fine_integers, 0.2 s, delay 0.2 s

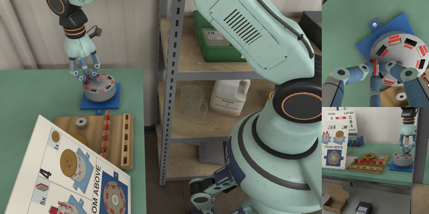R 517 -284 79, -3 0 -100, -43 90 1, 11, tips 0 -10 146, 9 7 147, -17 10 146. Base. Camera 336 367 584, -8 -69 -72, -100 8 4
51748,-28369,7892,6911,-30291,-67,1102,0,-977,14622,905,685,14698,-1690,954,14640,0,0,0

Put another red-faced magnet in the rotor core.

51750,-28370,7587,6911,-30293,-63,0,0,-615,14485,514,112,14404,-1684,997,14675,-18,-6,-1
